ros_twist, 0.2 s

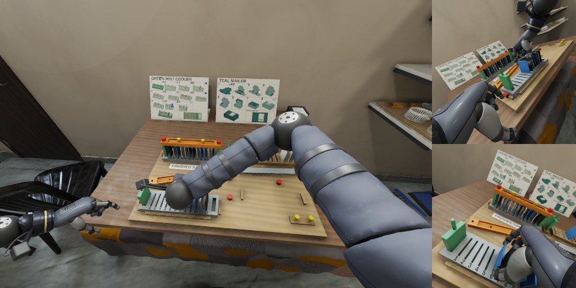R 478 79 901, 8 29 -96, 97 -25 1, 35, tips 15 12 124, 15 80 125, 6 45 63, -10 43 56, -22 42 51. L 436 315 882, 2 -43 -90, -69 65 -32, 47, tips 15 -4 124, 15 -88 126, 6 -43 74, -10 -40 66, -22 -39 59. Base. Head -10 41. Camera 133 -15 1435, 74 -13 -66, -18 -98 0

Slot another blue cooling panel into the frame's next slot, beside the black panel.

right_twist: {linear: {x: 0.000, y: 0.000, z: 0.000}, angular: {x: 0.00, y: 0.00, z: 0.00}}
right_gripper: {position: 0.038}
right_thumb: {thumb_x: 0.002, thumb_y: -0.017, thumb_z: 0.000}
right_index: {index_x: 0.000, index_y: 0.017, index_z: 0.000}
right_middle: {middle_x: 0.000, middle_y: 0.000, middle_z: 0.000}
right_ring: {ring_x: 0.000, ring_y: 0.000, ring_z: 0.000}
right_little: {little_x: 0.000, little_y: 0.000, little_z: 0.000}
left_twist: {linear: {x: 0.000, y: 0.000, z: 0.000}, angular: {x: 0.00, y: 0.00, z: 0.00}}
left_gripper: {position: 0.047}
left_thumb: {thumb_x: 0.000, thumb_y: 0.000, thumb_z: 0.000}
left_index: {index_x: 0.000, index_y: 0.000, index_z: 0.000}
left_middle: {middle_x: 0.000, middle_y: 0.000, middle_z: 0.000}
left_ring: {ring_x: 0.000, ring_y: 0.000, ring_z: 0.000}
left_little: {little_x: 0.000, little_y: 0.000, little_z: 0.000}
cmd_vel: {linear: {x: 0.000, y: 0.000}, angular: {z: 0.00}}
head: {pan: 0.00, tilt: 0.00}
